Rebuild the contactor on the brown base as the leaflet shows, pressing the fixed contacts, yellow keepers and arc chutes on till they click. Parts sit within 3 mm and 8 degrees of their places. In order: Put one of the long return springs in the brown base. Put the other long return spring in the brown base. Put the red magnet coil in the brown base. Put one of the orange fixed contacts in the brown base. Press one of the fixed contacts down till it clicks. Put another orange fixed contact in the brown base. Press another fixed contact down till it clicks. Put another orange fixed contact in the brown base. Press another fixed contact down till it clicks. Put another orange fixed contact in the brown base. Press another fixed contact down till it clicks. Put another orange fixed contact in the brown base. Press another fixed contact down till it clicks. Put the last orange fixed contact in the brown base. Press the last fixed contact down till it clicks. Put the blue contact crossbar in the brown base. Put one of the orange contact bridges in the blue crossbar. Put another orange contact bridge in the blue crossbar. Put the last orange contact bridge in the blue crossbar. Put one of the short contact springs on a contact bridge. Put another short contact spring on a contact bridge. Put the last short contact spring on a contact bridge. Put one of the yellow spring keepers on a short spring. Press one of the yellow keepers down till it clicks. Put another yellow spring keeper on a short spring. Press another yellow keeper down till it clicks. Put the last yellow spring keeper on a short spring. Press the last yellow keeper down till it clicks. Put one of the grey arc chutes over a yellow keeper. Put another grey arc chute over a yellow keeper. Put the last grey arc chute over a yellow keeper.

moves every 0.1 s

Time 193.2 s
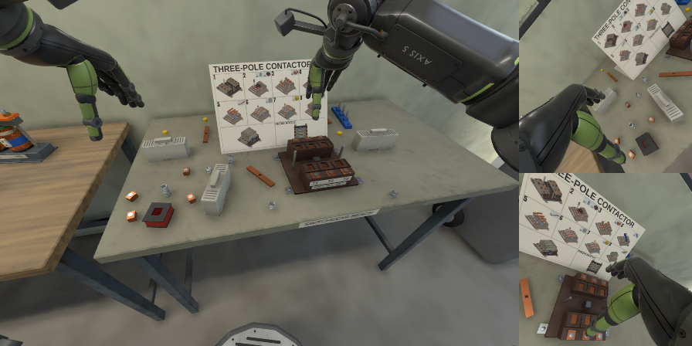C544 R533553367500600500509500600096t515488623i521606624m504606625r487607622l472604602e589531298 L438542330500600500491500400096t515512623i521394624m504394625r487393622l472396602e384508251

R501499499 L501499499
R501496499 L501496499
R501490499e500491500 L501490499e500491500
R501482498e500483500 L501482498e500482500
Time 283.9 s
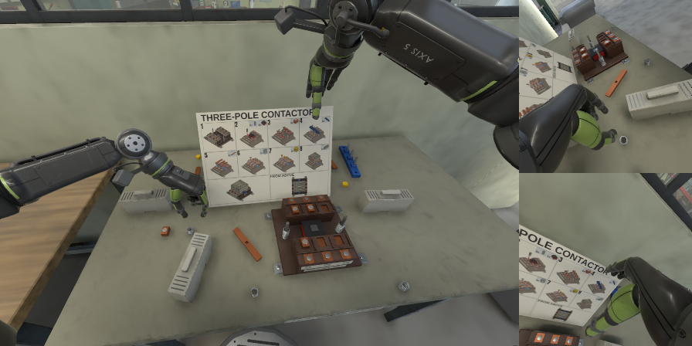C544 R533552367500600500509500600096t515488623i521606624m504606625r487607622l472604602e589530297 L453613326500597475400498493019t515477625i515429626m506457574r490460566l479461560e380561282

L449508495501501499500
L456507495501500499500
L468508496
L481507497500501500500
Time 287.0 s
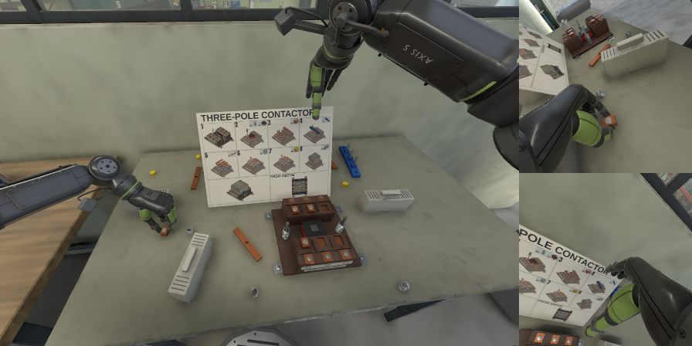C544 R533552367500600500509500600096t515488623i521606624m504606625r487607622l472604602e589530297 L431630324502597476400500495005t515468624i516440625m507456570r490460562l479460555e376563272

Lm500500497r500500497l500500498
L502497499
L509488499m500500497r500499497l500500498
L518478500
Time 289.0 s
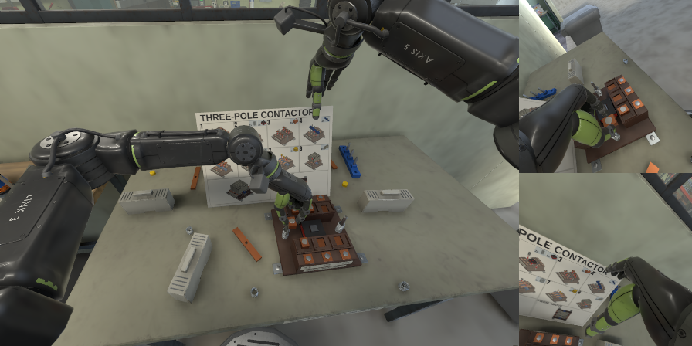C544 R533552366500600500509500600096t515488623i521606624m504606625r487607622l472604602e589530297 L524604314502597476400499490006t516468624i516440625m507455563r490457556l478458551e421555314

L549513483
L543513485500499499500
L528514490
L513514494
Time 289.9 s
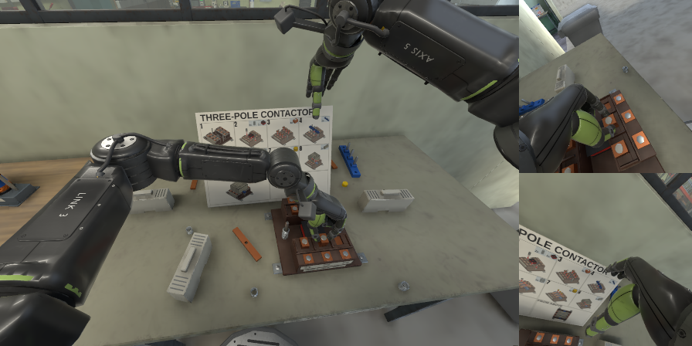C544 R533552366500600500509500600096t515488623i521606624m504606625r487607622l472604602e588530297 L540612309503597476401500490006t516468624i516440625m507455563r490457556l478458551e439559318

hold
L498499500
hold
L498499499
hold
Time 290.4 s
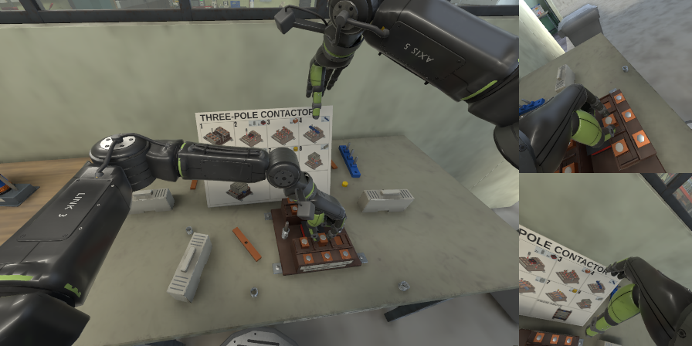C544 R533552366500600500509500600096t515488623i521606624m504606625r487607622l472604602e589530297 L540612309503597476401500490006t516468624i516440625m507455563r490457556l478458551e439559318

hold
hold
L501499499504499505500
L502501499508499509500e517479502
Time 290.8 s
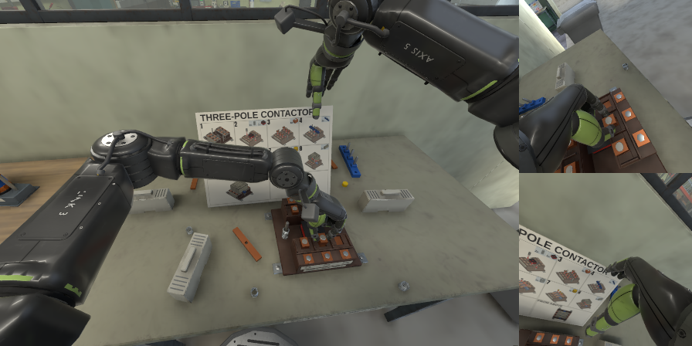C544 R533552366500600500509500600096t515488623i521606624m504606625r487607622l472604602e589530297 L540613309498598480401496489006t516468624i516440625m507455563r490457556l478458551e440558318

L502501498507500508500
L501502497505500505500
L501502497
L501499497
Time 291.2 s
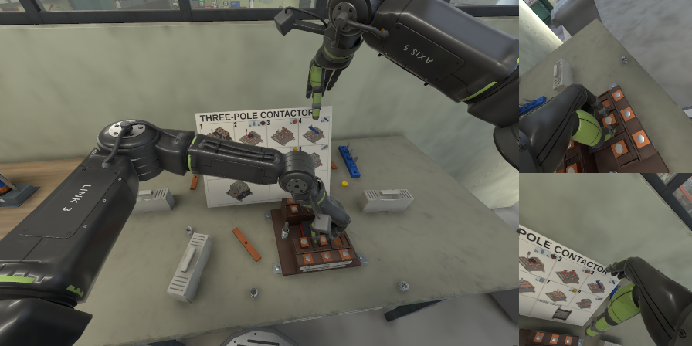C544 R533552367500600500509500600096t515488623i521606624m504606625r487607622l472604602e588530297 L541614309492599486401490488006t516468624i516440625m507455563r490457556l478458551e445553319

L501499497
hold
L499500498497500497500
L498502500493500494500
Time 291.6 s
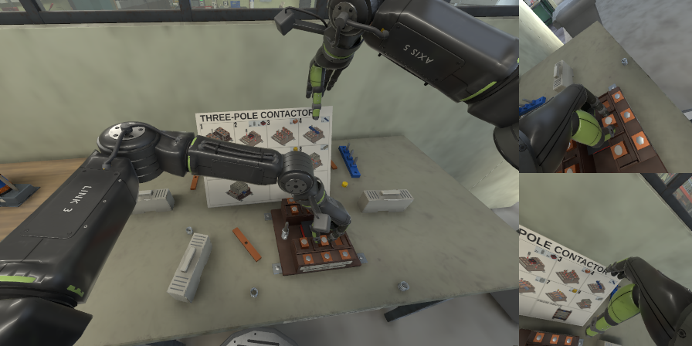C544 R533552366500600500509500600096t515488623i521606624m504606625r487607622l472604602e589530297 L541614308495598483401493488006t516469624i516440625m507455563r490457556l478458551e445554319

L497503501493500493500
L497502501494500494500
L498501499
hold
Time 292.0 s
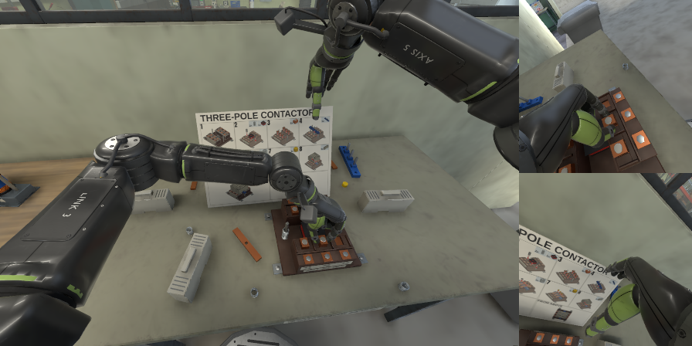C544 R533552366500600500509500600096t515488623i521606624m504606625r487607622l472604602e589530297 L541615309502597476401499489006t516468624i516440625m507455563r490457556l478458551e440560318

L499500498
hold
Lt501491498i501508498
Lt500497499i500503499
L499501498t500501500i500499500
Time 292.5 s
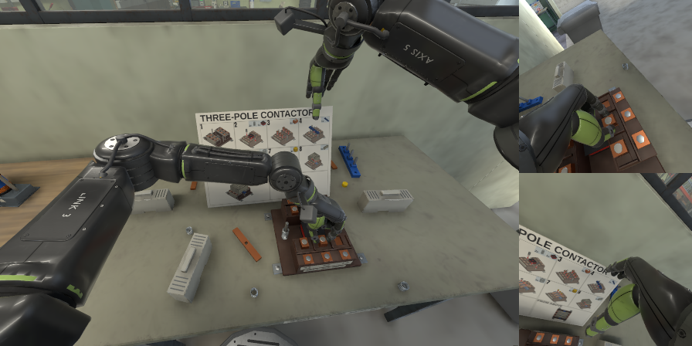C544 R533552366500600500509500600096t515488623i521606624m504606625r487607622l472604602e589530297 L541615309501597476401499489006t515469624i516440625m507455563r490457556l478458551e440560318

Lt500503500i500497500
Lt500505500i500496500
hold
Lt501504500i500497500
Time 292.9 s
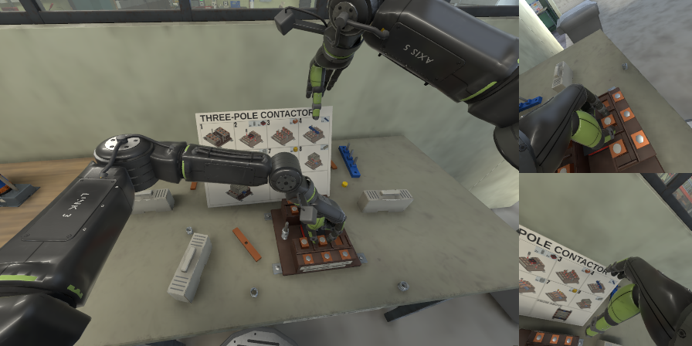C544 R533552366500600500509500600096t515488623i521606624m504606625r487607622l472604602e589530297 L540615309501597476401499489009t515471623i516438625m507455563r490457556l478458551e440560318

Lt501505500
Lt501505501i500496501
Lt500505501
L500497499t500506502i499495501
L500491499
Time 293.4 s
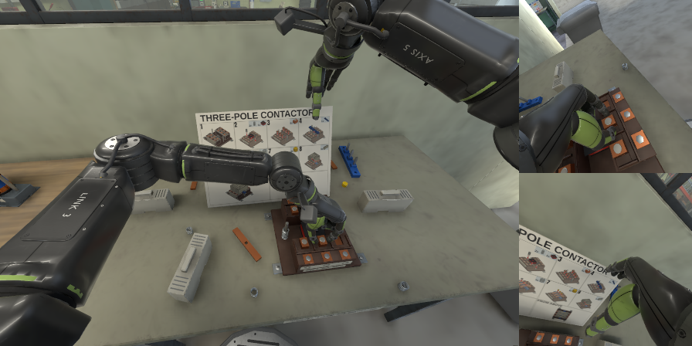C544 R533552367500600500509500600096t515488623i521606624m504606625r487607622l472604602e589530297 L541614309501597476401498489014t516474624i516435625m507455563r490457556l478458551e440559318

L498485499500501501500t500505501
L490486496502502507500t500501500m500501502r500501502l500501501
L484491494504503512500t499498500m500501506l501502503
L489496496503502509500m500502507r500502506l501502506
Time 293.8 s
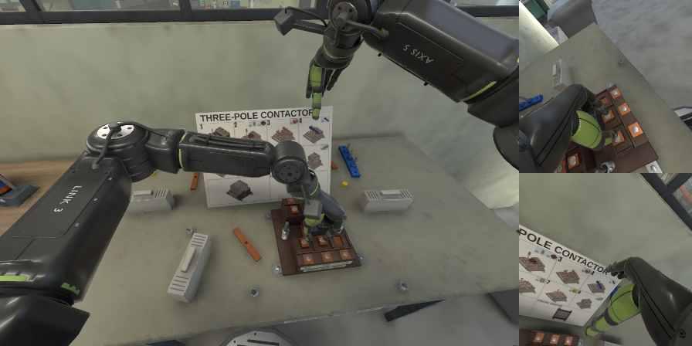C544 R533552366500600500509500600096t515488623i521606624m504606625r487607622l472604602e589530297 L536610308490597480401488491016t515476625i515432625m507457567r490459558l478460553e441553318

L496501498m500500503r500501504l500500504
L499506499m500500502l500500502
L499509499m500500502r500500502l500500502
L499509499i500499500m500501503e501503501
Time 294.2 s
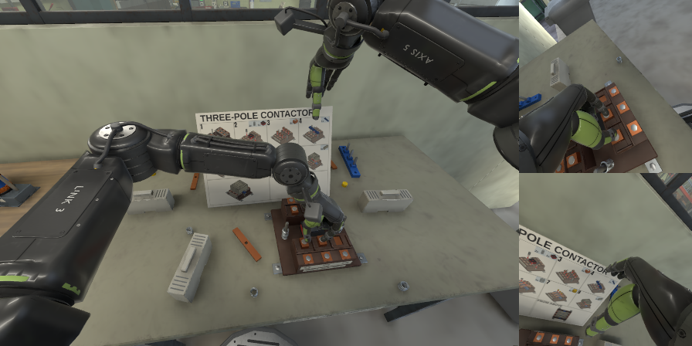C544 R533552367500600500509500600096t515488623i521606624m504606625r487607622l472604602e589530297 L536612308489597480401487492013t515475625i516435624m507457570r490460563l478460557e442554319

L498511499m499500502r500500502e501503500
L497511499i499495502m499500502r500500502l501500501
Li499493502m500499502r500500502
Li498491503
Li498489503l500501501
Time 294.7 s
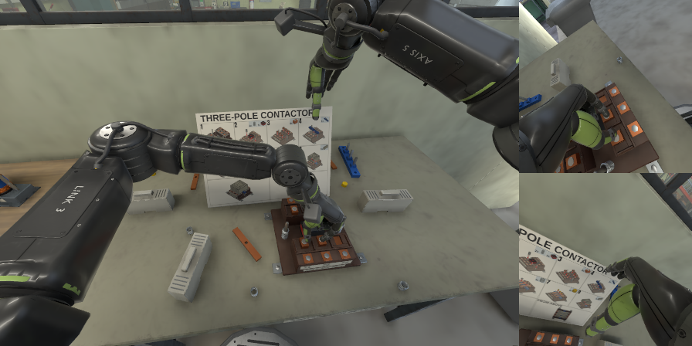C544 R533553367500600500509500600096t515488623i521606624m504606625r487607622l472604602e589530298 L536612308490598481401488492012t515475625i516438624m507457573r490460565l479460559e442553319

L496508498t500502500i498485503
L496502498i498484503m500500501
L497493498i498483503
L499481499i498484502
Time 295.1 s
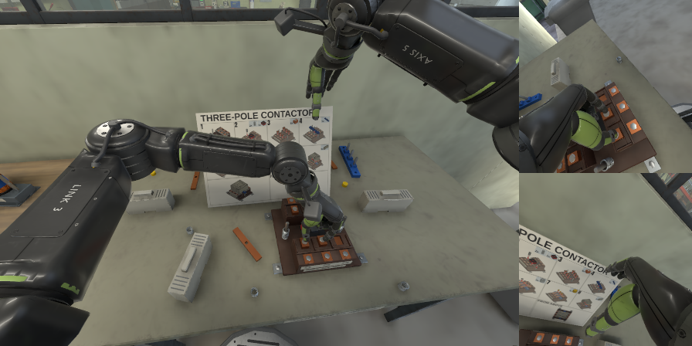C544 R533553367500600500509500600096t515488623i521606624m504606625r487607622l472604602e589530297 L535610308489597480401487492021t515477625i514423627m507457574r490460566l478461560e442552318

L501471498i499495500
L500472497i501506499
L500480498i501509499
L499489499
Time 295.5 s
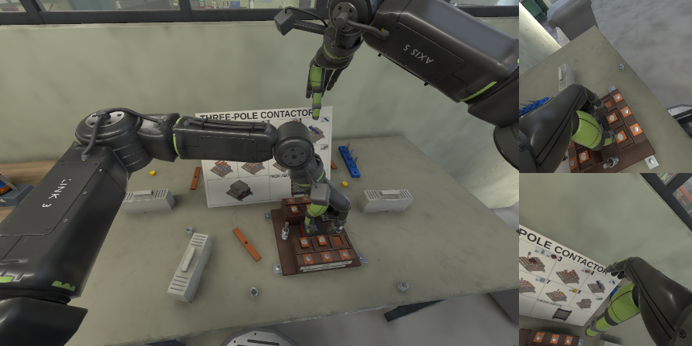C544 R533552366500600500509500600096t515488623i521606624m504606625r487607622l472604602e589530297 L536600307488597480401486492020t515477625i515428626m507457574r490460566l478461560e441547318

hold
hold
hold
B501501499
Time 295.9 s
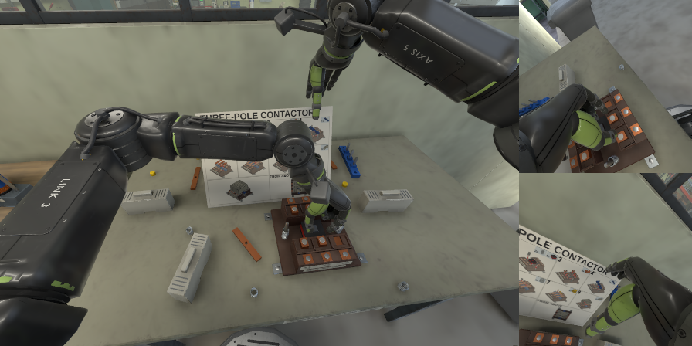C544 R533553367500600500509500600096t515488623i521606624m504606625r487607622l472604602e589530297 L536600307488597480401486492019t515477625i515429626m507457574r490460566l478461560e441547318

L500499499 B507506492
B517515478
B529524464
B538531455
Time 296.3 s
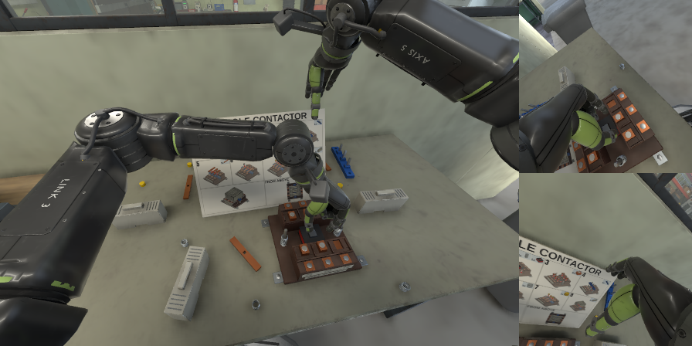C544 R532552367500600500509500600096t515488623i521606624m504606625r487607622l472604602e587530299 L535600309488597480401486492019t515477625i515429626m507457574r490460566l478461560e440547317

B541534452
B540533452
B534528459
B524520470
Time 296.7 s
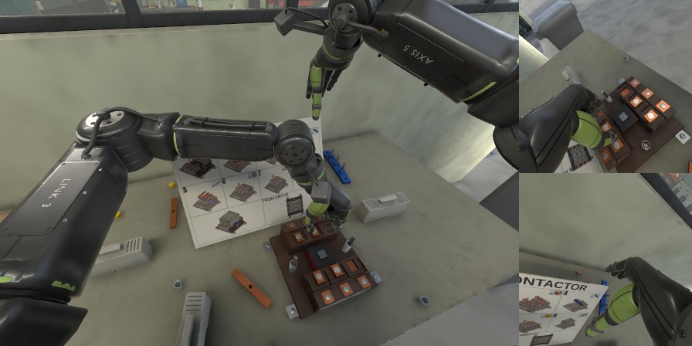C544 R533553366500600499509501600096t515488623i521606624m504606625r487607622l472604602e590530295 L536600307489597480401487492019t515477625i515429626m507457574r490460566l478461560e443547314

L503498494 B511510485
hold
hold
hold
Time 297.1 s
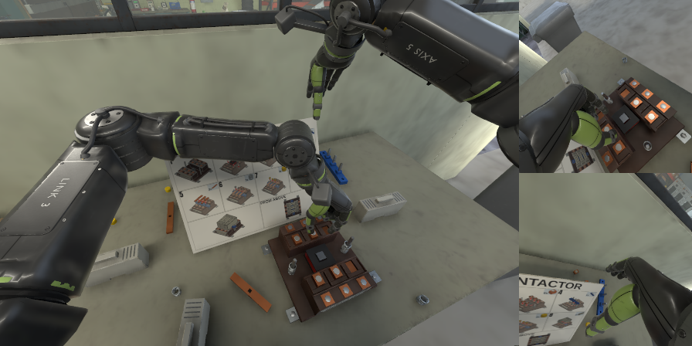C544 R533552366500600501509500600096t515488623i521606624m504606625r487607622l472604602e589530298 L536599307488597481401486492019t515477625i515429626m507457574r490460566l478461560e441547319

hold
hold
hold
hold
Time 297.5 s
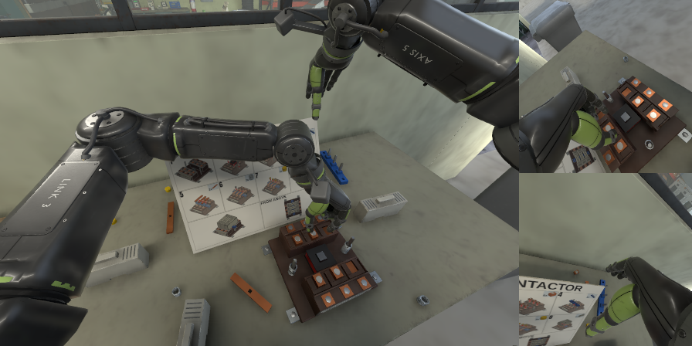C544 R533553367500600500509500600096t515488623i521606624m504606625r487607622l472604602e589530297 L536600307488597480401486492019t515477625i515429626m507457574r490460566l478461560e442547318

hold
hold
L491491505501499500500t500502500i500499500
L482482513501499499500i500498500
